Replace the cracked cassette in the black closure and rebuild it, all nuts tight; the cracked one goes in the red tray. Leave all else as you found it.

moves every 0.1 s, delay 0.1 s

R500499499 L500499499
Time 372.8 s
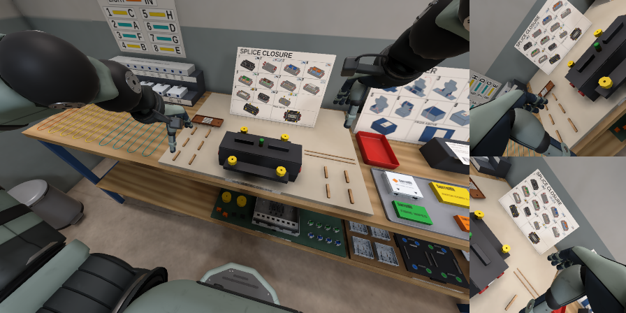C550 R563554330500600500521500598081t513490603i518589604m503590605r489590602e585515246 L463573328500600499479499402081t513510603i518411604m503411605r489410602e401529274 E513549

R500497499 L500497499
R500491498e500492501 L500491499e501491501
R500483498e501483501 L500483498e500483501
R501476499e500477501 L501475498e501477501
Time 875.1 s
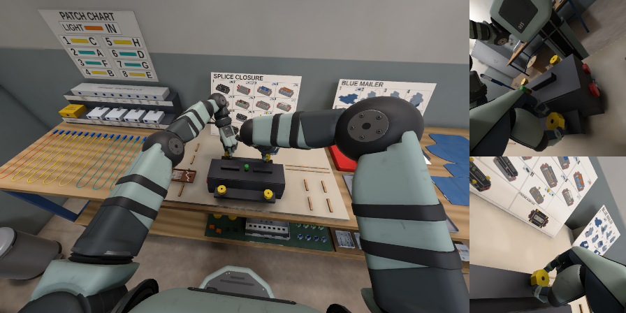C550 R531622353500600500566500576013t512522604i513557605m506538553r491536547e547537290 L491622357501600499451501587013t513478604i514443605m505462553r492463547e457570311 E506549

L500499498
R500499499 L500499498
L499499497
hold
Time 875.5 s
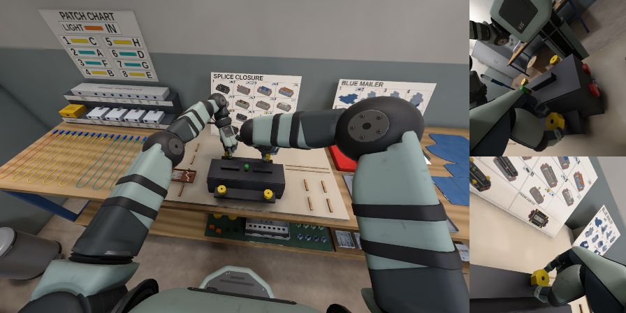C550 R531622353500600500565500576013t512522604i513557605m506538553r491536547e547537290 L491622357501600499452501587013t512478604i514443605m505462553r492463547e457569311 E506549

L499499498500500500500
Lt501488497
Rt503510498i501491498 Lt501492498i501512497
Rt501503499i500497499 Lt500498500i500503500
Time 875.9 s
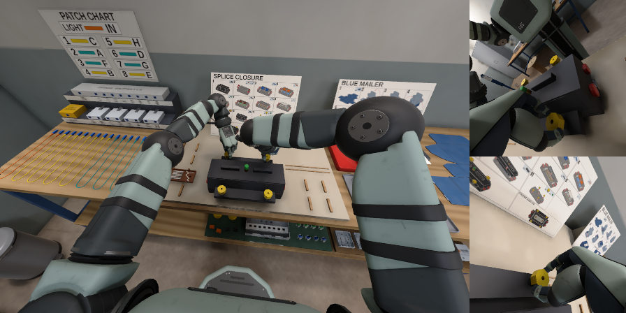C550 R531622353500600500565500576013t512522604i513557605m506538553r491536547e547537290 L491622357501600499452501587013t512478604i514443605m505462553r492463547e457570311 E506549

Rt500499500i500501500 L500498498501499501500t500501500i500499500
R500499499500499500500
R500499499t500499500i500501500 L500499498t499501500
L500500497500499500500t500501500i500500499
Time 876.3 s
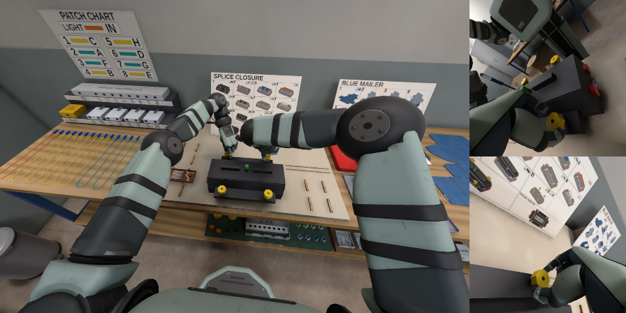C550 R531622353500600500565500576016t512520604i513559605m506538553r491536547e548537290 L491622357500600500451500587016t512479604i514440606m505462553r492463547e457569311 E506549

R500500499500499500500t500497500i500503500 Lt500503500i500498500
R500500499500497500500t500497500 L499499498500497500500
R501499499500493500500t500497500m500500501r500499501 L499499498500492500500
R501499499500483500500m500499505r500499504 L500499498500478500500m500501504r500502503
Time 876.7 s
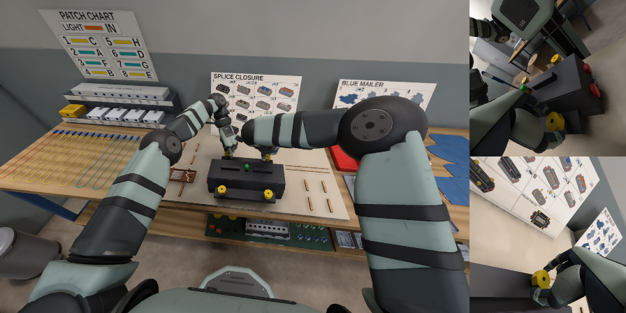C550 R531622353500600500562500578020t512518604i513562605m506538553r491536547e548537290 L491622357500600500448500585019t512482604i514439606m505462553r492463547e457568311 E506549

R501499498500473500500t501499500r500499504 L500498498500464500500r500501504
R501499498500466500500m500500505r500499505 L499498498500454500500m500501504r500501504
R501499498500463501500m500500505r500499504 L499498498500450500500m500500503
R501500499500461501500r500499504 L499499499500449500500t500501501i499500500r500501502
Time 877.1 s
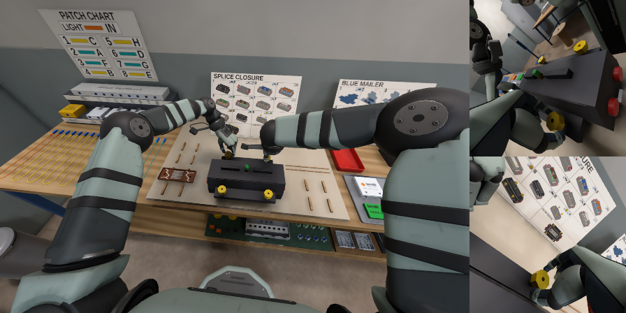C550 R531622353500600500520500598021t513517604i513562605m506537559r491535552e562532286 L491622357500600500408500538019t512482604i514438606m505463558r492465551e442551307 E506549

R501500499500461501500m500499503 L500499500500449500500m500500503r500501503
R501500499500461500500 L500499500501449500500m500500503r500501503e476477484
R501500499500461500500 L500499499501449500500
R500499500500461500500 L499499499501450500500r500500502
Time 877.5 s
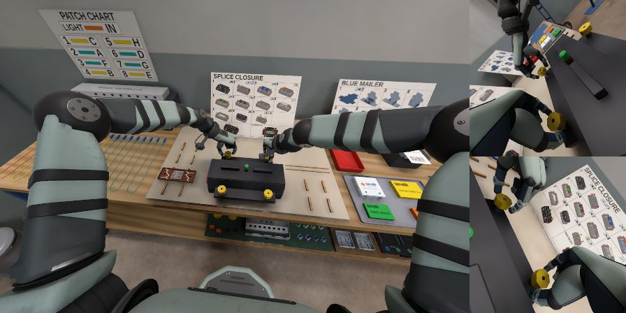C550 R531622353500600500471500596020t513517604i513562605m506536562r491534555e573533284 L491622357500600499403499474020t512483605i513438606m505463561r492466554e433541301 E506549

R500499500500461501500r500500501 L500499499501450499500m500500501
R501499500500461501500 L501499499500449499500
R501500499500461500500 L501499499500449500500
R500500499500461500500 L501499499500449500500m500500501
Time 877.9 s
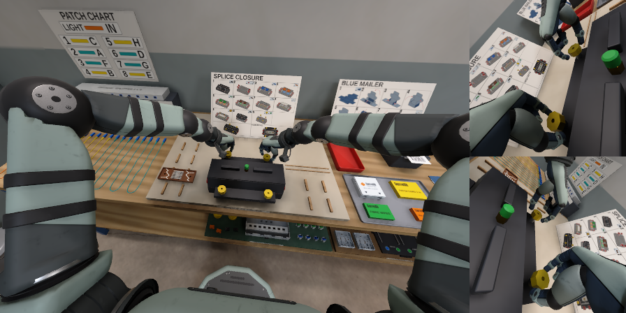C550 R531622354500600500424500565020t513517604i513562605m506536562r491534556e581537284 L491622357500600499445499416020t512483605i513438606m505463562r492466555e433534297 E506549

R499500499500462500500 L501499499500449500500
R500499499500462500500 L500499499500449500500
R499499499500463500500 L501500499501450500500
R499499499500467500500 L501501498500457500500
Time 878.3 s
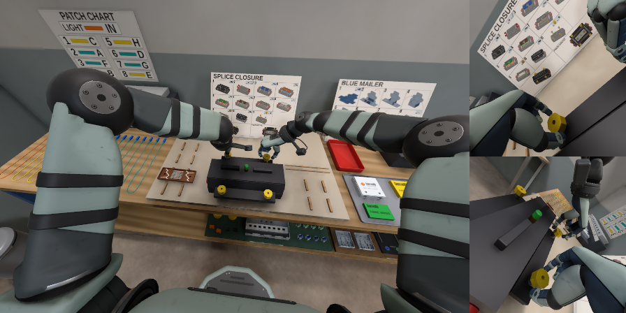C550 R531622354500600500400500509020t513517604i513562605m506536562r491534556e577545291 L490622357500600500524500403020t512483605i513438606m505463562r492466555e457532296 E506549

R499499498500474500500 L501501498500466500500t501500500
R499499498499486500500 L500500498500480500500
hold
R499499498500500500500
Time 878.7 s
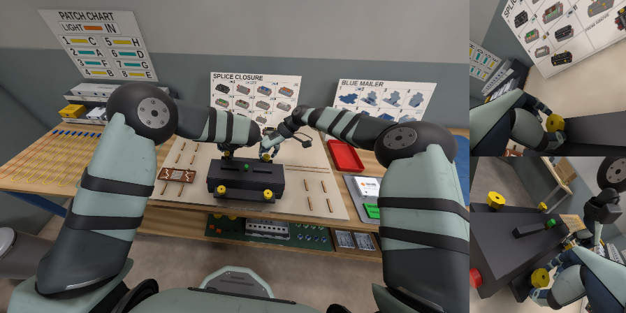C550 R531622353500600500401500485020t513517604i513562605m506536562r491534556e573550293 L491622357500600500554500416020t513483605i513438606m505463562r492466555e466536296 E506549

hold
hold
Ri500499500 Lt500498500i500502500
Rt500503500i500496500 Lt500495500i500505500
Rt500505500i500495500 Lt500494500i500506500
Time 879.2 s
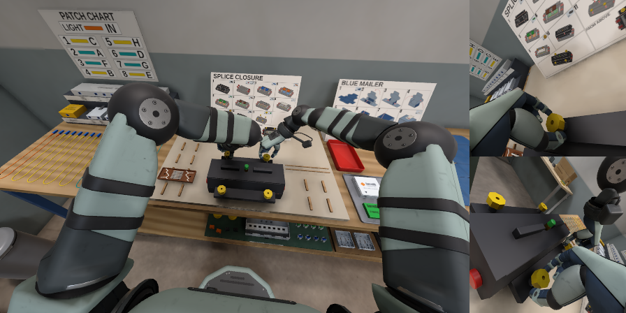C550 R531622353500600500401500485020t513517604i513562605m506536562r491534556e573550294 L491622357500600500554500416020t513483605i513438606m505463562r492466555e466536297 E506549

Ri500495500 L498499499t500494500i500507500
R499499499500501500500t500504500i500499500 L498499499500501500500t500498499i500503499
Rt500504500 Lt500493498i501508498m500500499r500500499
R499499499500501500500t500501500i500495499 L499500499500501500500t501487496i502512496m500500497r500500497
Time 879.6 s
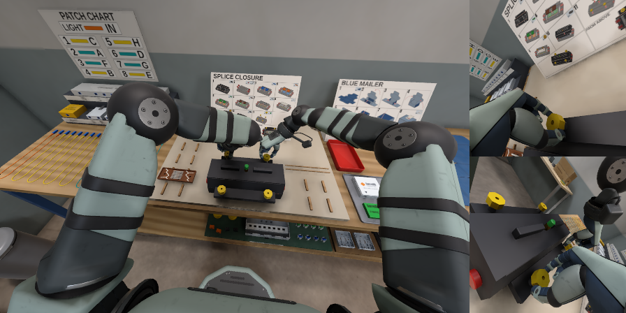C550 R531622353500600500401500485014t513521604i512559606m506536562r491534556e573550294 L491622357500600500553500415014t513480605i513443606m505463562r492466555e466536297 E506549

R499499498500503500500t500506499i501489498m500500499r500500498 L499500499500503500500t501484496i502515496
R499499498500506500500t501511497i502484496m500500497 L499499499500507500500m500500497
R500499499500516499500t501514496i502484496r500500497 L499499499500520500500m500500497r500500498
R500499499500527499500t502515496m500500497 L499499500500534500500r500500498e463491502
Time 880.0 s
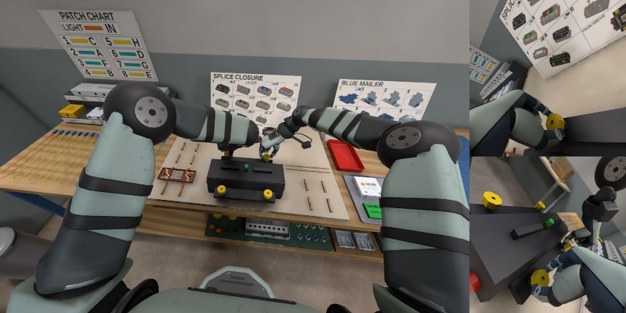C550 R531622353500600500401500490013t512522604i512557605m506536561r491534554e574549293 L491622357500600500549500413013t514479605i513444605m506463559r492466553e465535296 E506549

R500499499501534500500t502514496m500500497r500500498e518486486 L498498500500545500500t500485496m500500497r500500498
R500500499501537500500i503484495r500500498 L498498500500549500500
R500500499500539500500m500500497r500500498 L498499500501551500500t499484496m500500498r500500498
R500500499500539500500 L498499500501551499500m500500498
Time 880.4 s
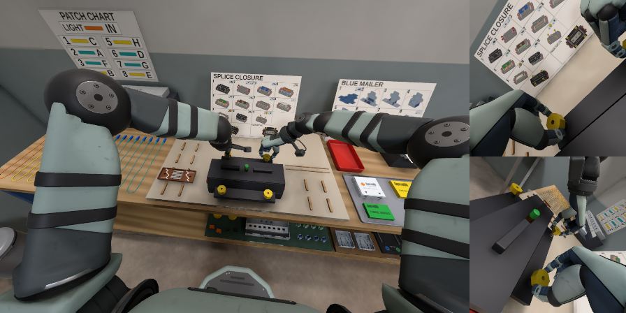C550 R531622354500600500406500534012t513522604i513557606m506536557r491534552e580542288 L491623357499600499492499400013t514479605i513444606m506463556r492466550e447532297 E506549

R500499499500539499500m500500497r500501498 L498498500500551499500
R500500499500538499500 L499498501500551500500t498485496m500500498r500499498
R500500499501538500500 L499499501500552500500
R500499498501539500500i501485496m500501499r500501498e483493502 L499498500500552500500
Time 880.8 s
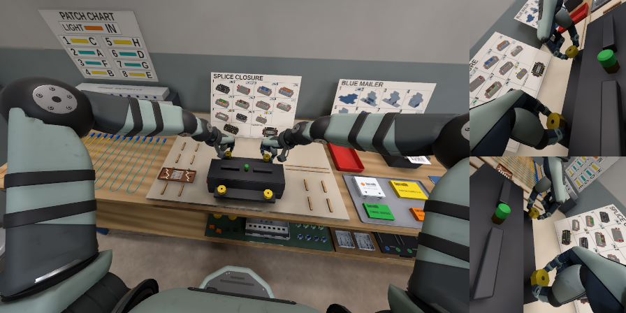C550 R531622354500600500444500583012t512522604i514557605m506536554r491535549e579535284 L491623357500600500421500438013t515478605i513443606m506463554r492465548e432537298 E506549

R500500499500539500500 L499498500500552500500
R500500499500539500500 L500499500501552500500i502515495m500499499r500499499
R500499499500539499500 L500499500501551500500
R500499499500539499500 L500499499500551500500
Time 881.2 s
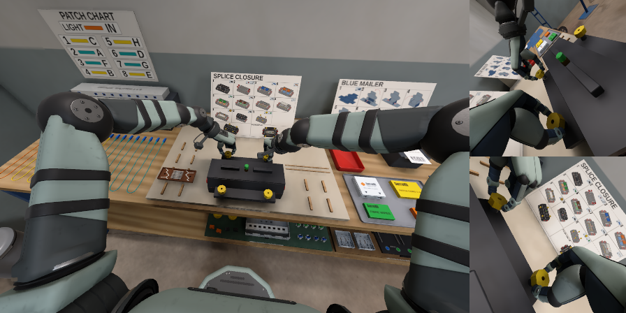C550 R531622353500600500490500600013t513522604i513557605m506537553r491536548e571533285 L491622357500600500400500499013t515478605i512443606m506463553r492465547e435543303 E506549

R500500499500539500500 L500499499500552501500
R500499499501538500500 L500499499500551501500t497487496i503516495
R500499498501533500500 L501499498500544501500
R499499498500527500500 L500499498500536500500
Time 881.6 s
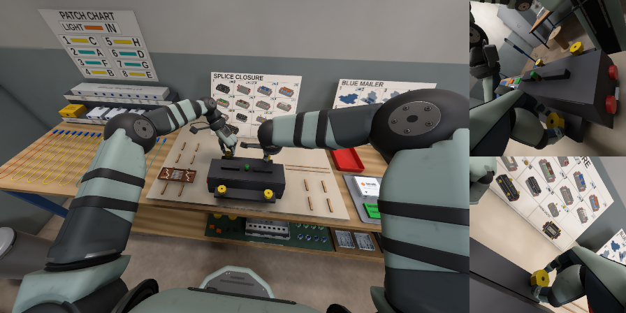C550 R531622353500600500544500590013t512521604i513556605m506537553r491536547e555534288 L491622357500600500425500566013t514477605i512442606m506462552r492464546e448559310 E506549

R500499499500516500500 L500498498500521500500
L500498497500508501500
R500499498
Rt504515496
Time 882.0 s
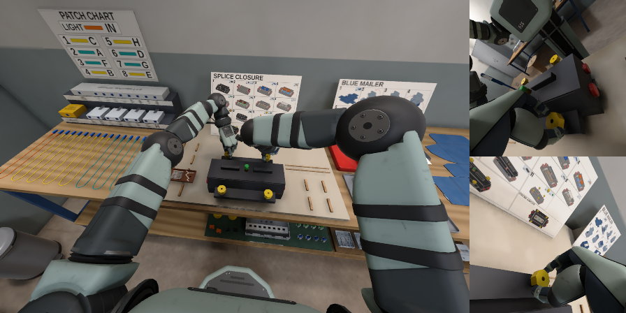C550 R531622353500600500565500576013t512522604i513557606m506537553r491536547e547537290 L491622357501600500451501587012t513477604i513442606m506462552r492464546e457570311 E506549

Rt503511497i502489497 Lt498491498i501513497
Rt500504499i500496499 Lt499497499i500504499
Rt499500500i500501500 L500498498t500501500i500499500
Rt499499500 L500499498500499500500
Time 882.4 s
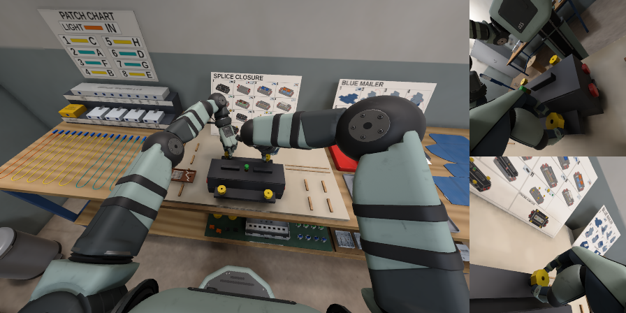C550 R531622353500600500565500576014t512521604i513558606m506537553r491536547e547537290 L491622357500600500451500587014t513478604i512441606m506462552r492464546e458570311 E506549

Rt500499500 Lt500501500
R500499499500499500500t500499500i500500499 L500499497500499500500t500501500i501500500
Rt500497500i500502500 Lt500503500i500498500
R501500499500497500500t500496500i500504500 L500499497500497500500t500504500i500496500
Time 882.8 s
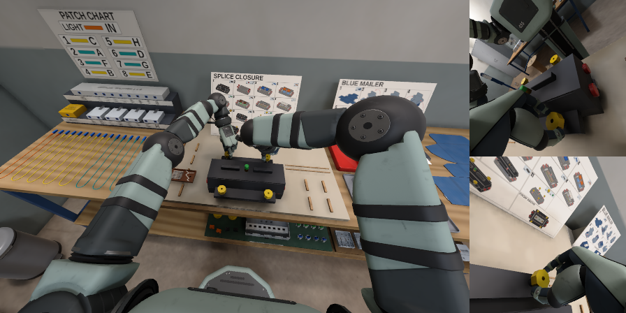C550 R531622353500600500565500576016t512520604i513559606m506537553r491536547e547537290 L491622357500600500451500587015t513479604i513440606m506462552r492464546e457570311 E506549

R501500499500493500500 L500499497500493500500
R501499499500480500500m500499504r500499503 L499499498500480500500t500503500i500499500m500501504r500501504e481477499
R501499499500465500500m500499506r500498505 L499499498500466500500i500501500m500501505r500502505
R501499498500455501500m500499506r500498506e549493492 L499498498501456500500m500500505r500502506
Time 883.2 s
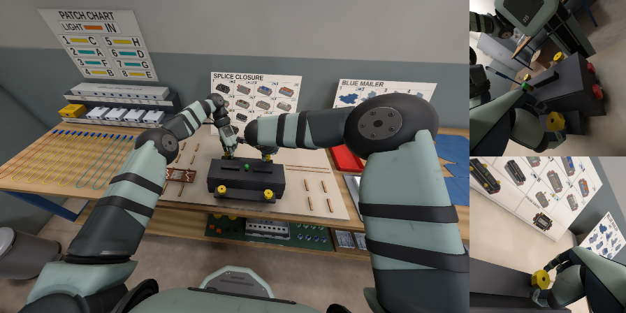C550 R531622353500600500554500584021t512517604i513563606m506537554r491536548e551535288 L491622357500600499439501579021t513483604i513436606m506462553r492464547e453565310 E506549

R501499498500451501500t501500500i500499500m499500505 L500498498500452500500m500500505r500501505
R501499499500449501500r500500503 L500499499500450500500m500500505r500500504
R501500500500449500500m500501502 L500500499500450500500
R500500500500448500500 L499499500500450500500
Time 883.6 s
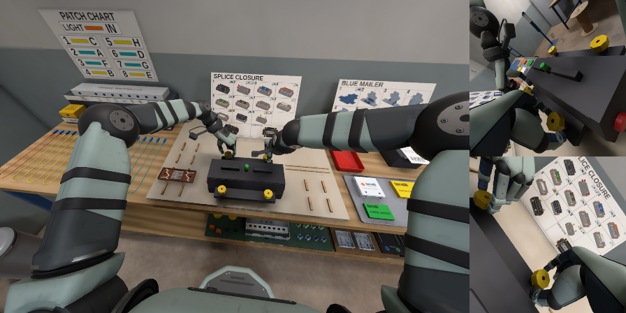C550 R531622353500600500489500599021t512516604i513563606m505536561r491534554e571533285 L491622357500600500403500524021t513484604i513437606m506463560r492466554e439548306 E506549

R500499500500448501500m500500501 L499499500501450499500
R500499500500448501500 L499499499501450499500
R500500499500448501500 L500499499500450500500m500500501
R500499499500448500500 L500499499500450500500e511487494
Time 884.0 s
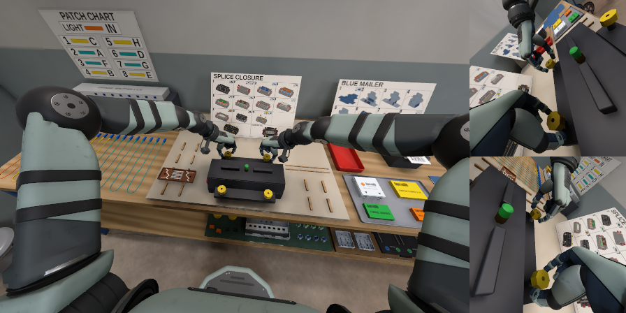C550 R531622353500600500424500565021t513516604i513562606m505536562r491534555e581538285 L491623357500600500411500454021t513484604i513437606m506463562r492466555e432537299 E506549

R501499499500449500500 L500499499500451500500
R500499499499449500500 L500499499501451500500
R499500498499449500500 L501500499501450500500
R499500498500449500500 L502499499500450500500
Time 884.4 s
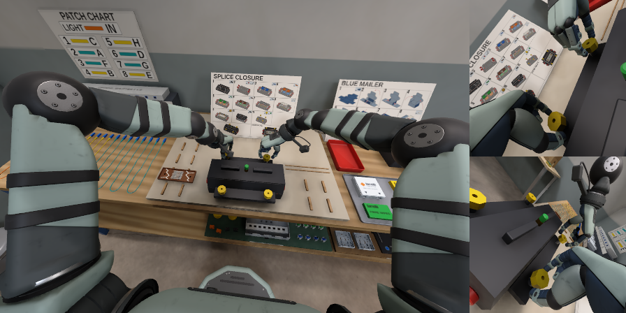C550 R531622354500600500401500488021t513516604i513562606m505536562r491534555e572551295 L490623357500600500472500404021t513484604i513437606m506463563r492466555e444531296 E506549

R500499498500450500500 L501499498500451500500
R500499498499456500500 L501500498500456500500
R499499497499465499500e461545511 L500501498500465500500
R498499497500480499500 L500500498500479500500
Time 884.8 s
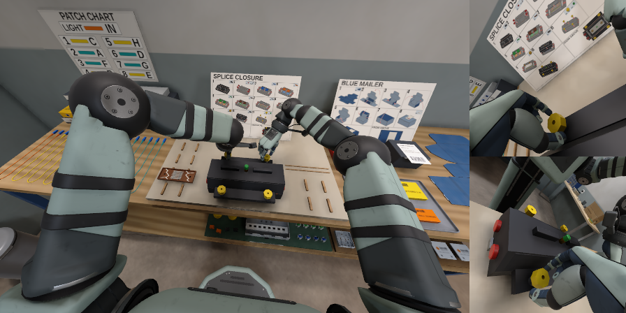C550 R531622354499600500430500428021t513516604i513562606m505536562r491534555e557569301 L490622357500600500537500407021t513484604i513437606m506463563r492466555e462534296 E506549

R498497496500493500500
hold
hold
R500500497
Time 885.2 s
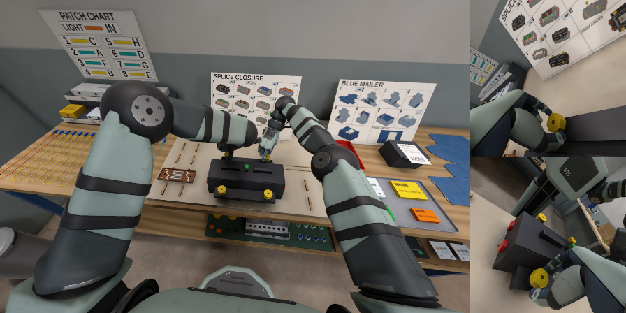C550 R531622354499600500439500420021t513516604i513562606m505536562r491534555e555571301 L491623357500600500548500412021t513484604i513437606m506463563r492466555e465535296 E506549

hold
Rt500503500i500496500 Lt500497500i500505499
R500499497t500505500i500494500 Lt500495500i500507499
R501498498i500494500 Li500506500
